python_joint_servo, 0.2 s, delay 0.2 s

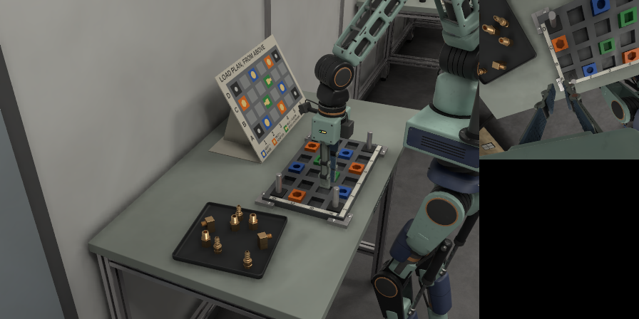R joints -80 27 -9 111 6 42 57, 162 433 135, 0 0 -100, 19 -98 0, 22. Torso joints 433. Base. Camera -430 1372 871, 59 -62 -53, -74 -67 -4
arm.servo_j([-1.396, 0.478, -0.150, 1.937, 0.105, 0.737, 0.997])
arm.gripper.move(0.022)
torso.move(0.433)
base.move(0.000, 0.000, 0.000)

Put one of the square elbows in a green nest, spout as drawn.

arm.servo_j([-1.297, 0.753, -0.028, 1.493, 0.028, 0.903, 0.508])
arm.gripper.move(0.032)
